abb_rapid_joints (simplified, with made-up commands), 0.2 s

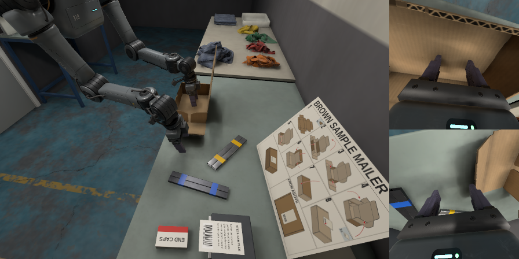R joints 15 -9 21 90 15 -92 -34, 540 -310 830, 24 17 -95, -1 98 17, 70. L joints 19 -5 -28 76 8 -86 21, 540 42 797, 18 0 -98, -2 100 0, 60. Torso joints 467. Base. Camera 654 -819 1394, -10 72 -69, 99 13 0
T_ROB_R: MoveAbsJ [15.4,-8.9,21.1,90.1,14.6,-91.6,-33.8], v10, fine, tool0;
T_ROB_R: g_MoveTo 70.3;
T_ROB_L: MoveAbsJ [19.0,-5.3,-27.6,75.6,8.1,-86.0,21.1], v10, fine, tool0;
T_ROB_L: g_MoveTo 59.8;
Set_torso [466.8];
Set_base [0.0,0.0,0.0];

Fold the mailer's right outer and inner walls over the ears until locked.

T_ROB_R: MoveAbsJ [13.2,-8.7,13.6,94.9,16.8,-94.7,-28.9], v300, fine, tool0;
T_ROB_R: g_MoveTo 70.5;
T_ROB_L: MoveAbsJ [17.9,-5.2,-27.2,74.5,7.8,-83.8,20.9], v60, fine, tool0;
Set_torso [465.4];
Set_base [-0.2,0.0,0.0];
